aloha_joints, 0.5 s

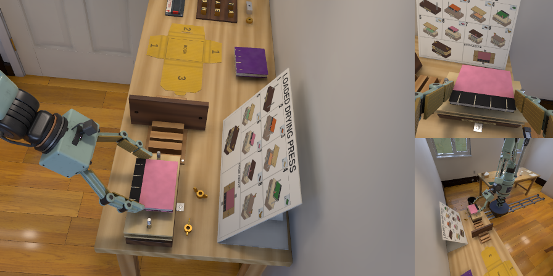R joints 54 45 118 51 -35 -18, 424 -794 132, -1 -74 -67, -100 1 0, 139. Torso joints 155. Base. Camera -70 -893 995, 60 -6 -80, 3 -100 10
[0.938, 0.781, 2.056, 0.889, -0.617, -0.323, 0.79, 0.155, 0.000, 0.000, 0.000]

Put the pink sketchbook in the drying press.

[0.940, 0.800, 2.056, 0.866, -0.626, -0.295, 0.73, 0.155, 0.000, 0.000, 0.000]
